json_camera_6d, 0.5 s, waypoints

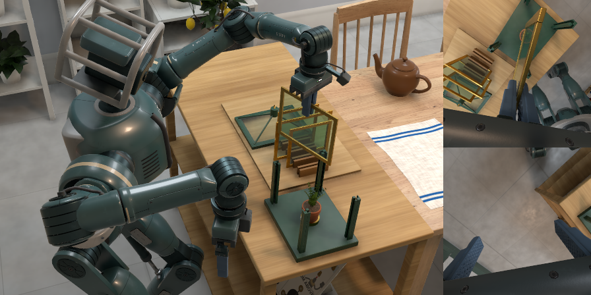R 14 213 1259, 0 76 66, 19 -64 74, 110. L 224 -97 1564, 0 75 66, -73 45 -51, 5. Base. Camera 1321, 0 -75 -66
{"right": {"position": [0.014, 0.213, 1.259], "rotation": [-0.982, -0.125, 0.145, 0.191, -0.643, 0.741], "gripper": 0.110}, "left": {"position": [0.224, -0.097, 1.564], "rotation": [0.679, 0.484, -0.552, -0.734, 0.446, -0.512], "gripper": 0.005}, "base": [0.000, 0.000, 0.000]}

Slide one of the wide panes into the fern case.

{"right": {"position": [0.014, 0.213, 1.259], "rotation": [-0.982, -0.125, 0.145, 0.191, -0.644, 0.741], "gripper": 0.110}, "left": {"position": [0.194, -0.046, 1.516], "rotation": [0.389, 0.607, -0.693, -0.921, 0.256, -0.293], "gripper": 0.000}, "base": [0.000, 0.000, 0.000]}
